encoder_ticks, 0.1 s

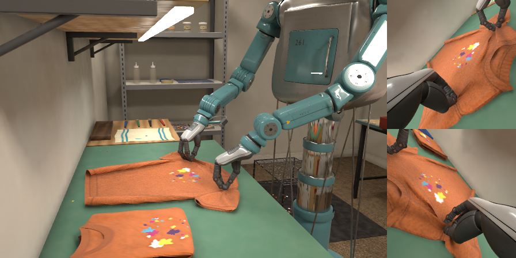R joints 16 22 -32 76 7 -43 32, 480 -229 16, 2 0 -100, 100 2 2, 0, tips 17 41 122, 27 52 124, 4 54 124. L joints 37 2 -48 43 32 -30 -4, 529 43 15, 2 -2 -100, -84 54 -3, 0, tips 13 -46 121, 17 -53 124, 5 -51 123. Torso joints 465. Base. Camera 1118 724 414, -55 -80 -24, -83 56 0
2224,2298,1686,2911,2127,1555,2411,0,17,41,122,27,52,124,4,54,124,2469,2076,1502,2535,2412,1704,2000,0,13,-46,121,17,-53,124,5,-51,123,465,0,0,2048

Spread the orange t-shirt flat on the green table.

2225,2297,1685,2908,2128,1557,2410,0,18,64,112,20,38,117,5,46,121,2470,2075,1502,2532,2413,1705,1998,0,18,-65,112,19,-36,116,5,-46,121,465,0,0,2048
